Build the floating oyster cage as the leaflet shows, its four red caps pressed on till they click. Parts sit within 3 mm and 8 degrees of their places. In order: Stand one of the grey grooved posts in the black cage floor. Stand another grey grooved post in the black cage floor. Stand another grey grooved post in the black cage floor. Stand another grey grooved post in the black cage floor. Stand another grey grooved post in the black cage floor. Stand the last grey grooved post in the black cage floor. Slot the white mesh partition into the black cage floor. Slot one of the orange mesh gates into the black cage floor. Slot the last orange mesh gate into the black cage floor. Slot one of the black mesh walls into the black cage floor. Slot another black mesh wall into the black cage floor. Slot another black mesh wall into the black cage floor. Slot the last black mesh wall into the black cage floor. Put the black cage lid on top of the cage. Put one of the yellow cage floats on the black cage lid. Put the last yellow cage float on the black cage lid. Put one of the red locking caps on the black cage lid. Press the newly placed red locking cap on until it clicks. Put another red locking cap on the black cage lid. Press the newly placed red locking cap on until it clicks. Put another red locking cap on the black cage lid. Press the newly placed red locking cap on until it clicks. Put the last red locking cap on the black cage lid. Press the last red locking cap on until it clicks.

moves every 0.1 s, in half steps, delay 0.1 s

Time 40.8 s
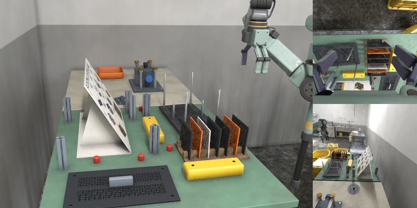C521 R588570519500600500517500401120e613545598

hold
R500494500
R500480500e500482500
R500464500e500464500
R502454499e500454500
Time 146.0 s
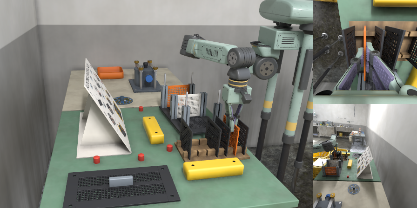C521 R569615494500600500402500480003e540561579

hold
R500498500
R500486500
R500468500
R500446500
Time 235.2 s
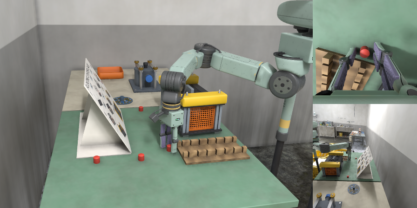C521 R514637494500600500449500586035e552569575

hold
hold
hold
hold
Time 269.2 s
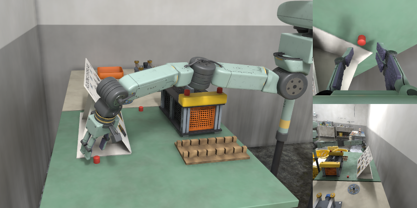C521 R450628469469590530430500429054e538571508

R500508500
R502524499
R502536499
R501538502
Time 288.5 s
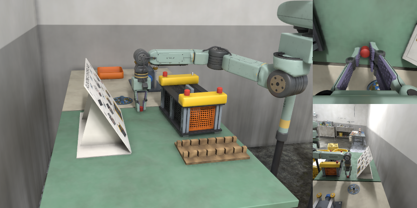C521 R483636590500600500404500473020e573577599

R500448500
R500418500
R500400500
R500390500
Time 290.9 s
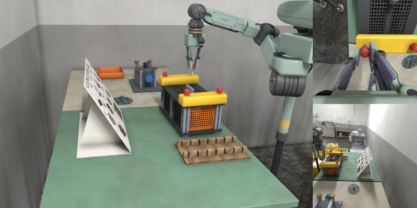C521 R545587601500600500404500472020e631550609

hold
hold
R500506500
R501510502
R501512502
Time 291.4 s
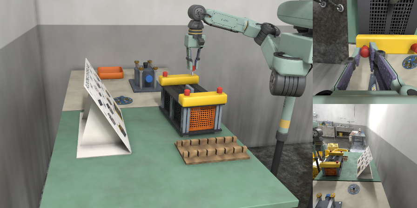C521 R545588601500600500404500472020e632551610

R500512500
R500514500
R500512500
R500514500
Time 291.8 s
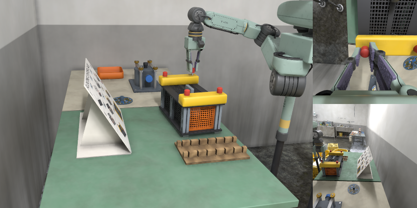C521 R545590601500600500404500472020e632552610

R500514500
hold
R500502500
hold
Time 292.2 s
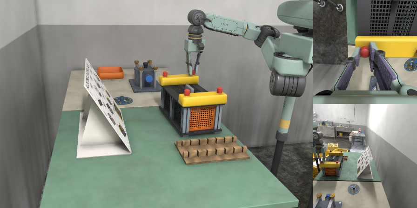C521 R545592601500600500404500472020e632553610

hold
hold
hold
R500504500
hold
hold
R500504500500500500522
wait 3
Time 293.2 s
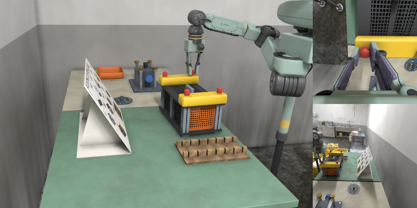C521 R545593601500600500404500472031e633553611

hold
hold
R500492500
R500478500
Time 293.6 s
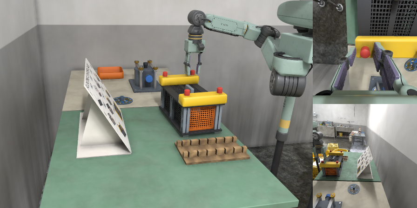C521 R545592601500600500404500472042e633553610

R496470499
R491474499
R491484497
hold
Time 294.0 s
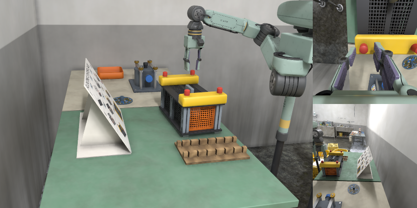C521 R544587601500600500404500472042e630550610

hold
R500500500500500500460
R500500500500500500460
R500500500500500500460
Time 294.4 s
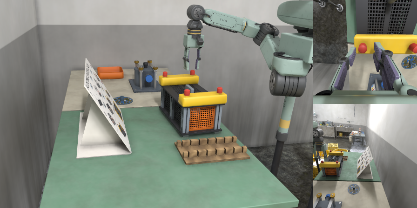C521 R544587601500600500404500472037e630550610

R500500500500500500463
hold
hold
hold
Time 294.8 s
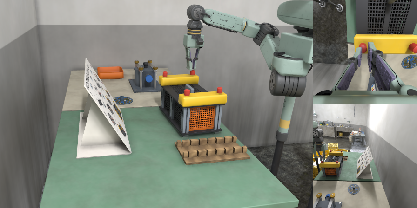C521 R544587601500600500404500473004e630550610

hold
hold
R500506500
R500512500
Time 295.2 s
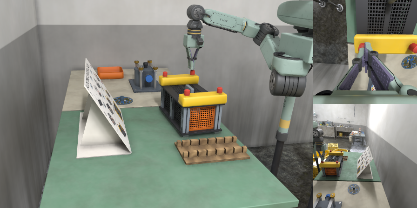C521 R544587601500600500404500472000e630550610

R500516500
R500516500
R500518500
R501526502
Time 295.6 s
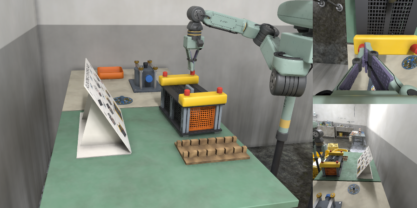C521 R544588601499600501404500472000e630551610

R501530502
R501534502
R501534502
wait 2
R503522501
R505510503
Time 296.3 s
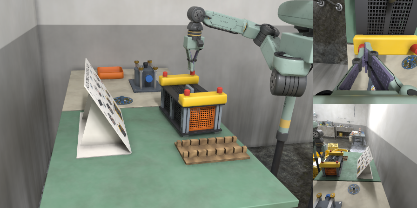C521 R544589601499600501404499472000e631551610

R508498504
R509488503499500498540
R505486503500500500540
R500492500500500500540
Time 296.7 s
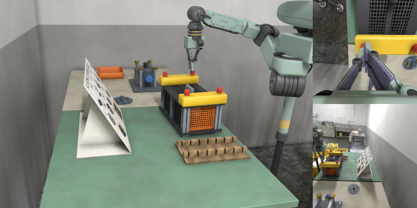C521 R545587601500600500404500472003e631551610

R500498500500500500536
hold
hold
hold
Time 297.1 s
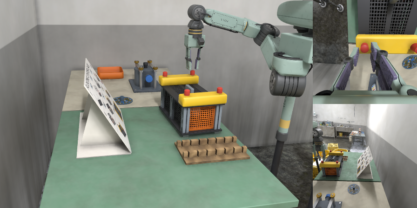C521 R545587601500600500404500472036e631550610

hold
R500504500
R500514500
R500524500
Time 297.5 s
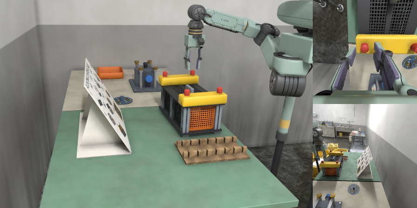C521 R545587601500600500404500472042e631551610

R500528500
R500526500
R500518500
hold
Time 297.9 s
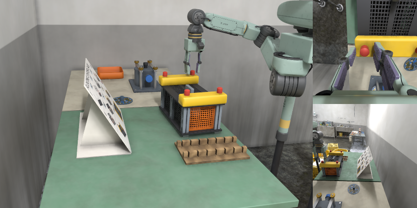C521 R545593601500600500404500472042e632554611

hold
R500500500500500500460
R500500500500500500460
R500500500500500500460
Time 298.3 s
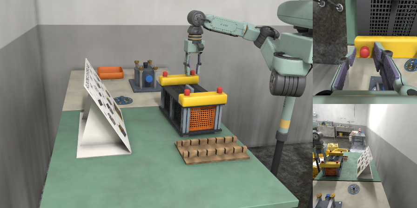C521 R545593601500600500404500472037e632554611

hold
hold
hold
hold
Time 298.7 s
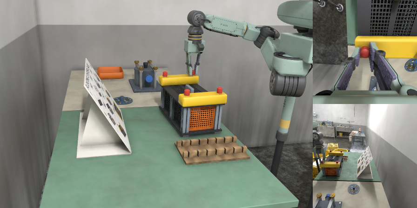C521 R545593601500600500404500472020e632554611

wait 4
R498498501
hold
hold
hold
R498496501
hold
hold
R498496501501500502522
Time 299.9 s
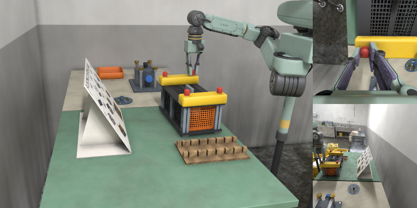C521 R545593601501600500404501472020e632554611

hold
hold
hold
hold
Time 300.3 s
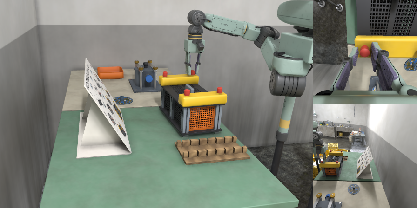C521 R545593602500600500404500473038e632553611

hold
R500494500
R499484498
R499466498
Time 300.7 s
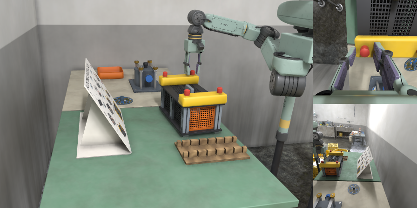C521 R545592602500600500404500472042e632553611

R500450500e494472489
R500434500e488474489
R500424500e481482494
R500432500e478492497
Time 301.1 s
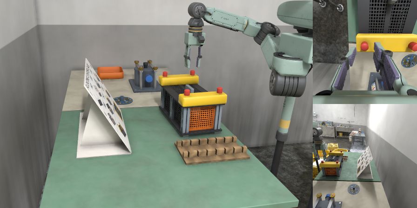C521 R545580601499600500404500473042e630548609

R500450500
R500476500
R500490500
hold
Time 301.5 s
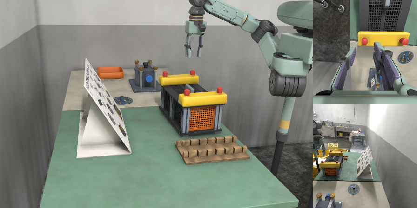C521 R545571601500600500404500472042e627547608

hold
hold
hold
hold
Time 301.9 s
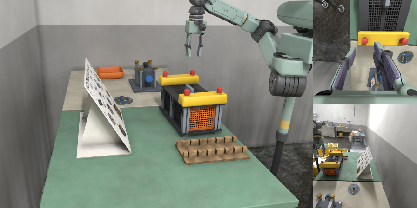C521 R545571601500600500404500472042e627547608

hold
hold
hold
hold
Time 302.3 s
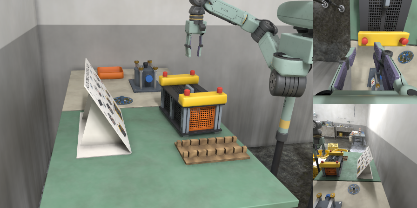C521 R545571601500600500404500472042e627547608

done
